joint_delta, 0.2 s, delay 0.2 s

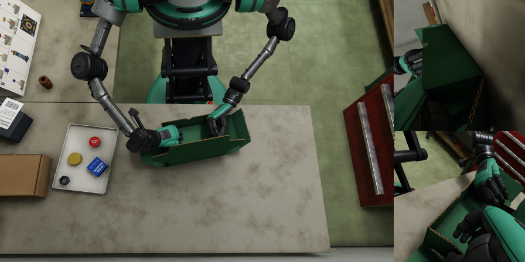R joints 60 33 -54 80 94 -91 -70, 476 -106 56, -11 -4 -99, -33 95 0, 23, tips 16 28 124, 21 66 126, 4 65 125, -13 66 121, -27 68 110. L joints 3 38 -30 121 14 -24 -59, 490 89 46, 92 7 -39, -8 100 0, 0, tips 16 -41 124, 24 -53 126, 4 -52 126, -13 -46 120, -27 -49 109. Torso joints 235. Base. Camera 831 -54 1111, -33 5 -94, 7 100 3

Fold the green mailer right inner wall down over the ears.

R470601570651506586595499t500500499i500500500m500500500r500500500l500500500 L505499492481508503501500t503467482i495519491m501509495r500499502l500500500 T499 B500500500
